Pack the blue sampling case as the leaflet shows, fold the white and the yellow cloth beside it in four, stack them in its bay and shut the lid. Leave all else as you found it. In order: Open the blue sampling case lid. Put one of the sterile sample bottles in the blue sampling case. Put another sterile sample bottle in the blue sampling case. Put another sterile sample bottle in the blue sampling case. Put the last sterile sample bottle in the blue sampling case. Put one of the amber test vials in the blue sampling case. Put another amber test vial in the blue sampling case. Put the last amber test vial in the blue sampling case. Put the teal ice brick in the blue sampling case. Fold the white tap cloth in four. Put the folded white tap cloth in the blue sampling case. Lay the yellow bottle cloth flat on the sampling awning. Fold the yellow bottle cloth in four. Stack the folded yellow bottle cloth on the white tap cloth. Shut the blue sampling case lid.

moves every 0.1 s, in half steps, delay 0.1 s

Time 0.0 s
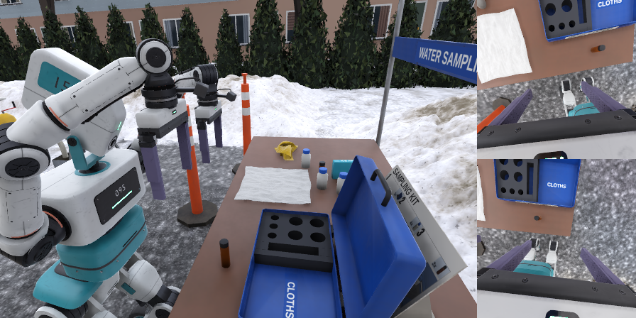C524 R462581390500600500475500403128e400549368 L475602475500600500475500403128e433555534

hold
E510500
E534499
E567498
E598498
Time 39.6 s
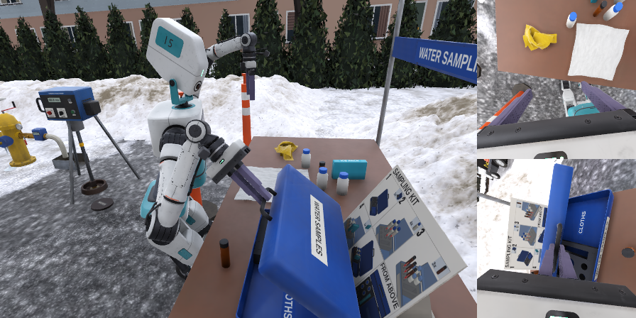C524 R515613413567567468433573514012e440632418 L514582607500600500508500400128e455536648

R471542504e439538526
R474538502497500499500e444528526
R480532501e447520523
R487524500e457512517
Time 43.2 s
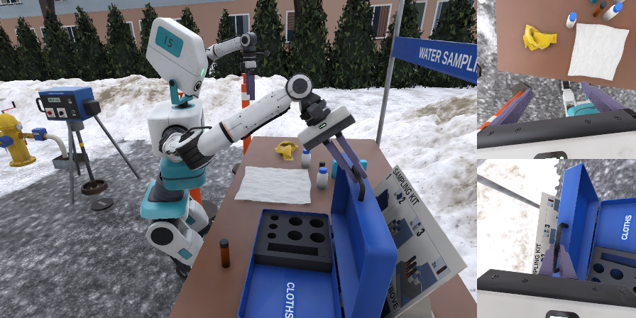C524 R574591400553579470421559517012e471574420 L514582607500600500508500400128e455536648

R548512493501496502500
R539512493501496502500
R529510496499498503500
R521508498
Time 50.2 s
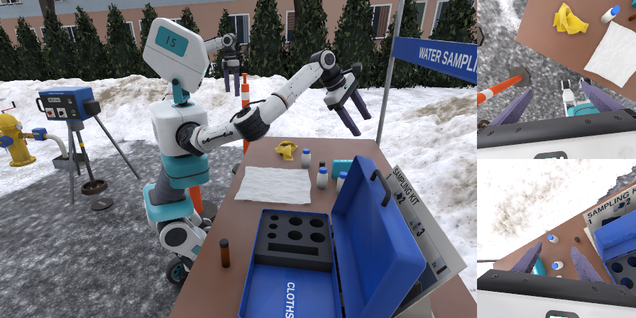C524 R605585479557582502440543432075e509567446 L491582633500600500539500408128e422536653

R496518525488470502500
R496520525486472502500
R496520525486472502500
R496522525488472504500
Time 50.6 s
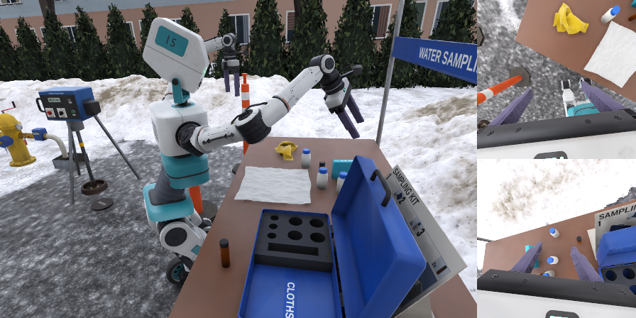C524 R604589485555583506457535417075e510568446 L491582633500600500539500408128e422536653

R498524525488472504500
R500526524488472502500
R500526524488472502500
R498526525488472502500
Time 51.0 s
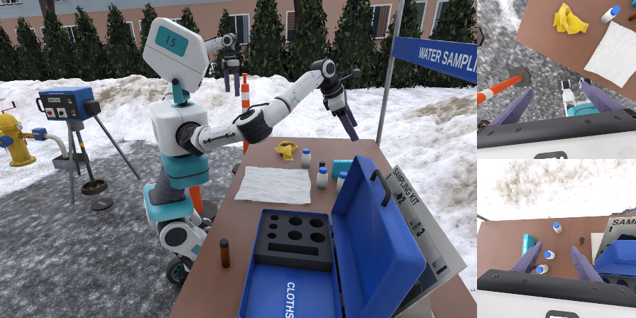C524 R603594490552585510476526406075e511569447 L491582633500600500539500408128e422536653

R500528524486472502500
R500530526486470502500
R502530526488470502500
R502532524488472502500
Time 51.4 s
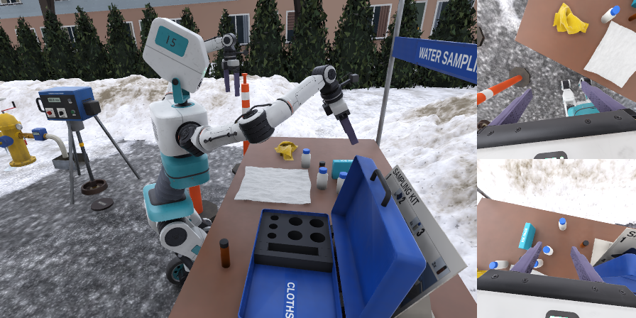C524 R603600496548587512497516401075e513569449 L491582633500600500539500408128e422536653

R502534524488472504500
R502534526488472504500
R504534526488472502500e509494517
R504536524488474502500e507490517
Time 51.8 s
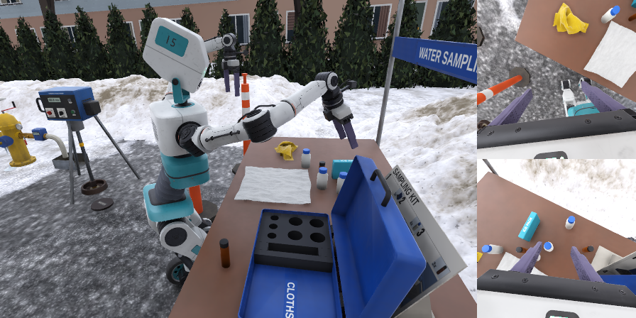C524 R604608501543589514519507402075e515570451 L491582633500600500539500408128e422536653

R506542523490490502500
R508554525494508503500
R508566523497520505500e514492528
R509574521499526504500
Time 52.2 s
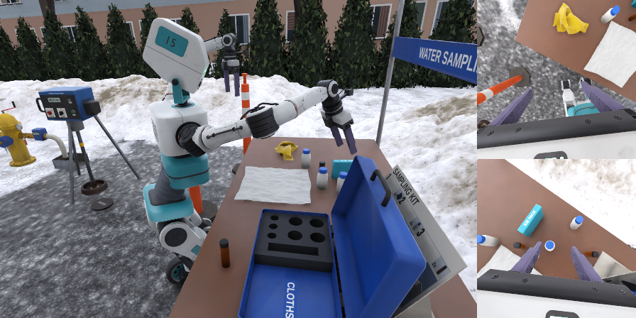C524 R605618507540591511527500404075e518569456 L491582633500600500539500408128e422536653

R509570519500524502500
R509566517500520502500
R506556513500516502500e514498528
R506546511500514502500e510496525
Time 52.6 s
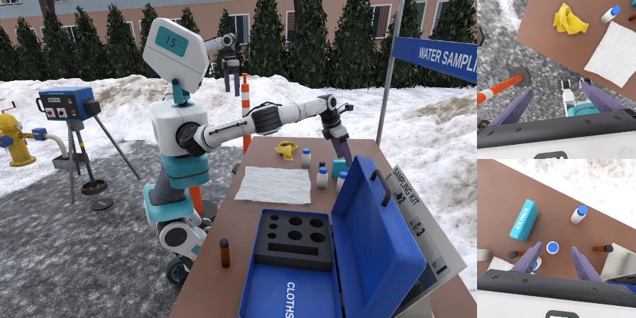C524 R607633511539592503509500400075e522569462 L491582633500600500539500408128e422536653

R503534510500510502500
R503528508500508502500
R503516504
hold
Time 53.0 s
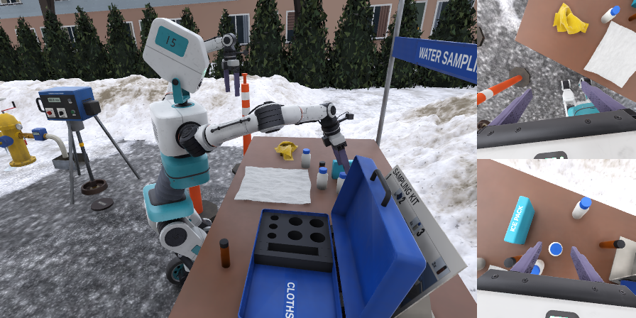C524 R608642513537593500500500400075e524569467 L491582633500600500539500408128e422536653

hold
hold
R500510500500500500491
R500522500
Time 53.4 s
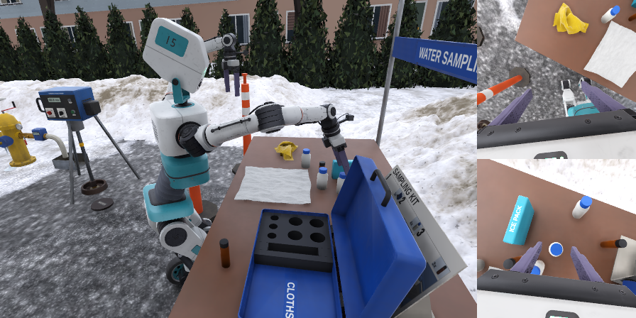C524 R608643513537593500500500400075e524569467 L491582633500600500539500408128e422536653

R500532500
R502534500
R502536498
R500534500
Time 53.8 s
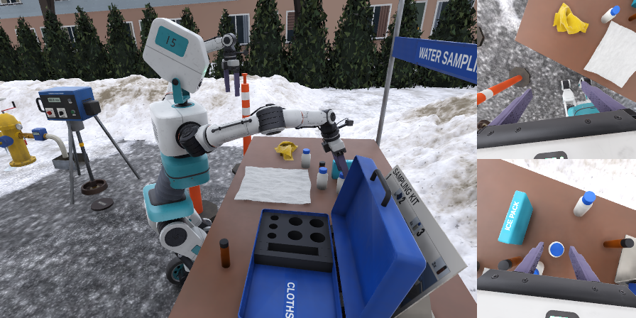C524 R608649513537593500500500400066e525571468 L491582633500600500539500408128e422536653

R500532500
R500524500
R500514498
hold
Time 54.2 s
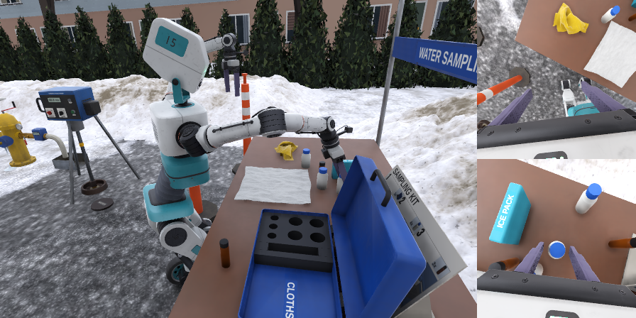C524 R608656513537593500500500400066e526573468 L491582633500600500539500408128e422536653

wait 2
R500500500500500500496
hold
R500500500500500500496
R500500500500500500496
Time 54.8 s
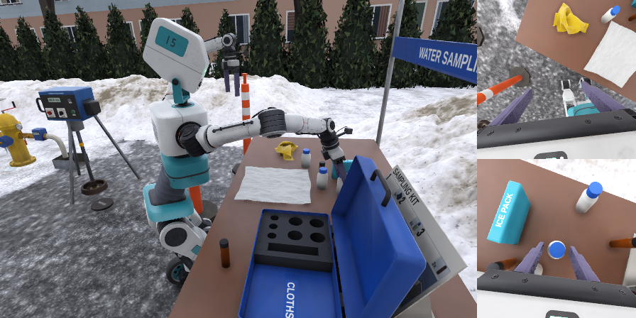C524 R608656513537593500500500400063e526574468 L491582633500600500539500408128e422536653

hold
R500500500500500500496
hold
R500500500500500500496
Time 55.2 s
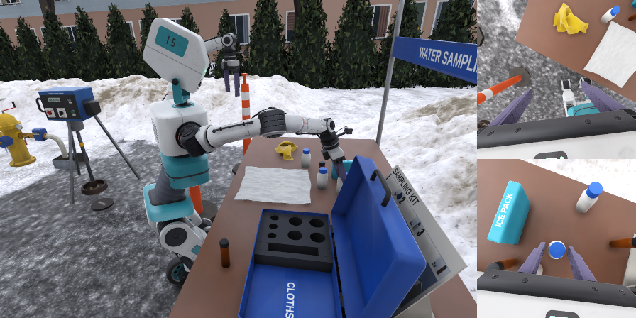C524 R608656513537593500500500400058e526574468 L491582633500600500539500408128e422536653

hold
R500500500500500500496
hold
R500500500500500500496
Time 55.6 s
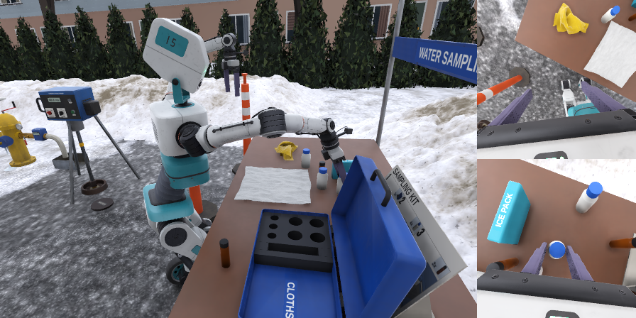C524 R608656513537593500500500400050e526574468 L491582633500600500539500408128e422536653

hold
R500500500500500500496
hold
R500500500500500500496
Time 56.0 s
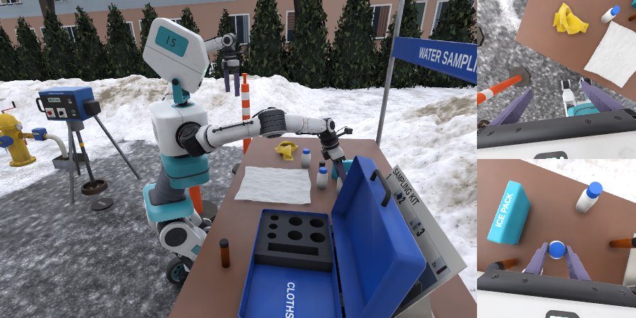C524 R608656513537593500500500400044e526574468 L491582633500600500539500408128e422536653

hold
R500500500500500500496
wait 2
R500488500
R500476500
R500464500
R500454498
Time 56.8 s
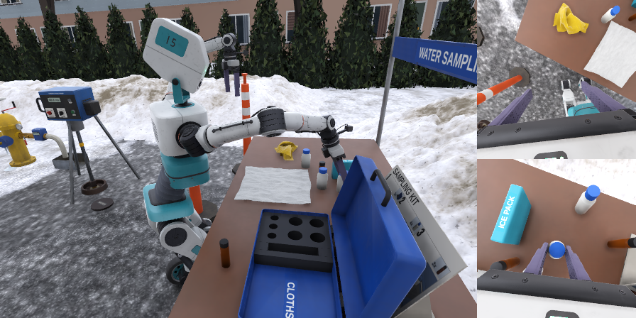C524 R608653513537593500500500400044e526573468 L491582633500600500539500408128e422536653

R493446491500504500500e488484486
R485444480500508500500
R475454467500508500500
R467464455500506500500
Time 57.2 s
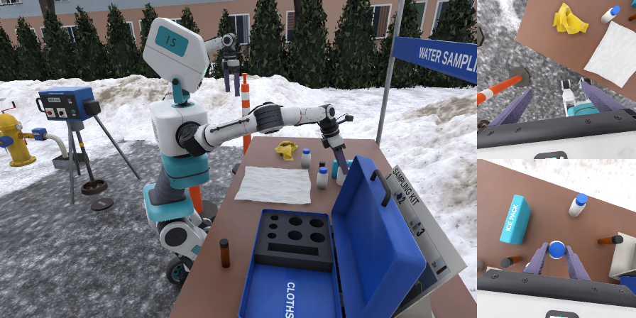C524 R606641510538593499496500400044e523569465 L491582633500600500539500408128e422536653

R462472447500506500500
R459476446500506500500
R457482446500506502500
R457486444498508502500
